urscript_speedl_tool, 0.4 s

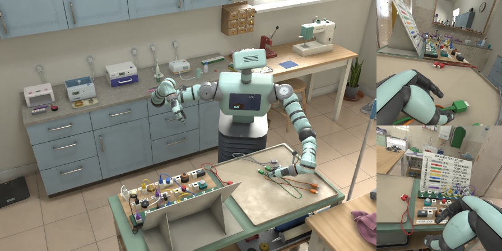R -48 1075 1701, 50 87 -6, -13 1 -99, 16, tips 13 19 105, 13 59 106, 6 37 62. L 392 1280 1489, -50 55 67, 80 0 60, 16, tips 12 -20 105, 13 -59 105, 5 -37 62. Base. Camera 1320, -1 55 84, 100 2 0

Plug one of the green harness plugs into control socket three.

speedl(in_tool([0.000, 0.000, 0.000, 0.00, 0.00, 0.00]), a=5) # right
rq_move(204) # right
set_thumb([0.000, 0.000, 0.000]) # right
set_index([0.000, 0.000, 0.000]) # right
set_middle([0.000, 0.000, 0.000]) # right
speedl(in_tool([-0.001, -0.017, 0.067, 0.02, 0.03, -0.01]), a=5) # left
rq_move(205) # left
set_thumb([0.000, 0.000, 0.000]) # left
set_index([0.000, 0.000, 0.000]) # left
set_middle([0.000, 0.000, 0.000]) # left
set_base([0.000, 0.000, 0.000])
